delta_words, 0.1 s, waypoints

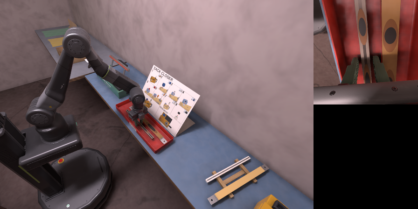R -84 761 647, 0 100 0, 78 0 63, 27. Base. Camera 787, 3 68 74, 100 -4 0

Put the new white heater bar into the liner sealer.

R right 1 up 21 tipaway 0 open 1 B499500500
